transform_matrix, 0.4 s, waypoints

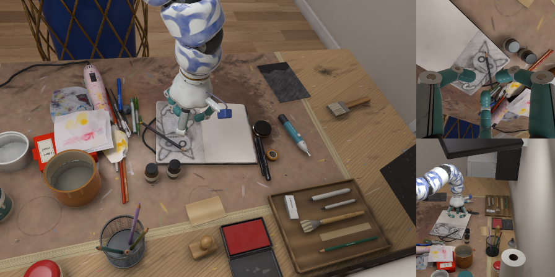R 535 206 131, 0 0 -100, 4 -100 0, 36, tips 0 -26 133, 22 13 132, -22 13 132. Camera 925 65 662, -51 28 -81, 25 95 16
matrix: 0.999 0.043 -0.004 0.535 0.043 -0.999 -0.003 0.206 -0.004 0.003 -1.000 0.131; gripper: 0.036; thumb: 0.000 -0.026 0.133; index: 0.022 0.013 0.132; middle: -0.022 0.013 0.132

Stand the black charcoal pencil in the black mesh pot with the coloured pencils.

matrix: 0.954 -0.300 0.003 0.528 -0.300 -0.954 -0.003 0.200 0.004 0.003 -1.000 0.064; gripper: 0.035; index: 0.022 0.013 0.133; middle: -0.022 0.013 0.133
